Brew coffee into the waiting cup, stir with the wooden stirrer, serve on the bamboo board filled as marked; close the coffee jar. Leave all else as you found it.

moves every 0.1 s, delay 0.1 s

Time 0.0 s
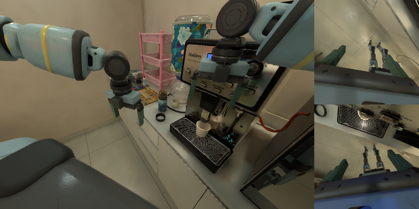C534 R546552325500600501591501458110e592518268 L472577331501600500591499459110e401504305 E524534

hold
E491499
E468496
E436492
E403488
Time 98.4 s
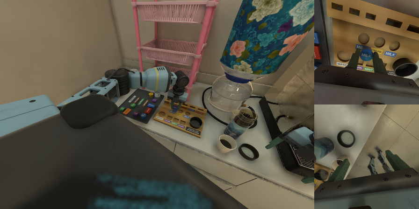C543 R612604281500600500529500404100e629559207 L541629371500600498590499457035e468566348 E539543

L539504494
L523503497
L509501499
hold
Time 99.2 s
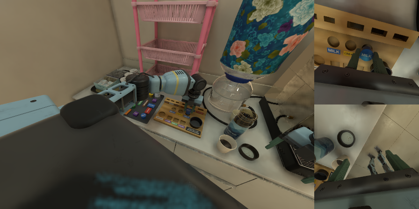C543 R612604281500600500529500404100e629559207 L552630369501600499590499456035e480567344 E539543

L501500502
L501505501
L500509500
L500509499
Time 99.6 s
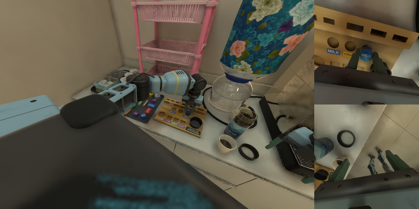C543 R612604281500600500529500404100e629559207 L553632370501600499590499456035e481568343 E539543

L500508500
L500508500
L500506500
hold
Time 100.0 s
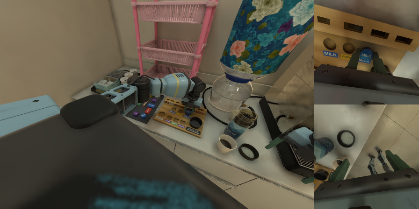C543 R612604281500600500529500404100e629559207 L553635370501600499590499456035e481569343 E539543

hold
L500501500500500500507
hold
hold
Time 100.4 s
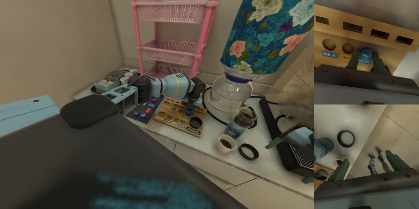C543 R612604281500600500529500404100e629559207 L553636369501600499590499456042e481570343 E539543

hold
L500494500
L500485500
L493479500e489486506
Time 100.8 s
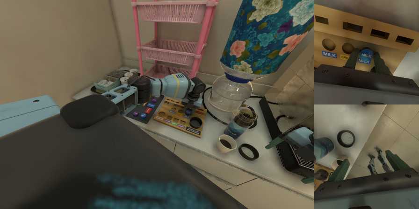C543 R612604281500600500529500404100e629559207 L553633369501600499590499456042e481568343 E539543

L480477499500499500500
L465482498
L453490496
L446495495
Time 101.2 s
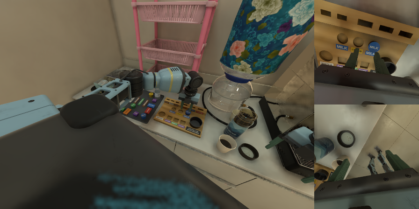C543 R612604281500600500529500404100e629559208 L542625369501600500590499457042e465564349 E539543

L444497495
L443499496500499501506
L443500496e445494497
L444501495e446493493
